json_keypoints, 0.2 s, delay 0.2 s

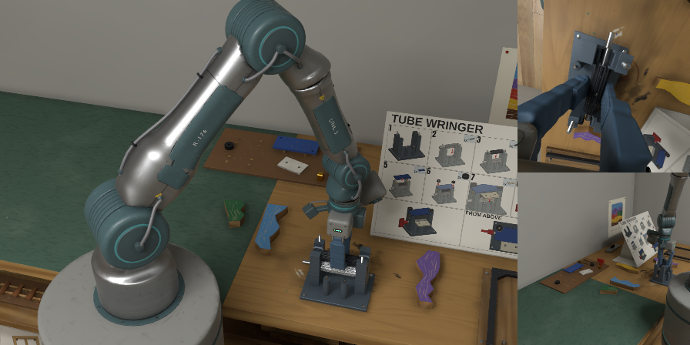R 418 -242 81, 0 0 -100, 97 26 0, 24. Base. Camera -662 -732 1238, 66 43 -62, 52 -85 -3
{"arm": {"points": [418.0, -242.5, 201.3, 396.8, -247.8, 81.3, 438.9, -236.7, 81.3]}, "base": [0.0, 0.0, 0.000]}

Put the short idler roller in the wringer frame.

{"arm": {"points": [417.9, -242.4, 195.8, 401.6, -246.6, 75.8, 434.3, -238.0, 75.8]}}
